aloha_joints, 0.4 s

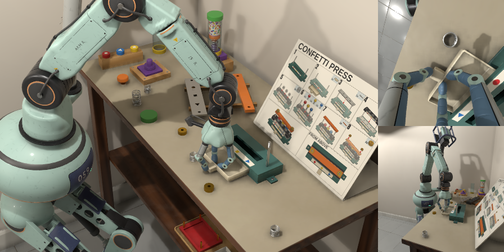R joints -9 25 106 -5 43 -40, 431 66 804, -7 -4 -100, 61 79 -7, 26, tips 0 -27 147, 14 12 144, -14 12 144. Torso joints 174. Camera 811 -1180 1895, -28 76 -59, 94 34 0
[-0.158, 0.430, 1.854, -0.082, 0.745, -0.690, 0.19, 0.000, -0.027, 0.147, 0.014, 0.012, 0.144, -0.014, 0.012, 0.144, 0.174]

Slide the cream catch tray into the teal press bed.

[-0.173, 0.444, 1.827, -0.083, 0.758, -0.676, 0.08, 0.000, -0.016, 0.143, 0.010, 0.006, 0.141, -0.010, 0.005, 0.141, 0.174]
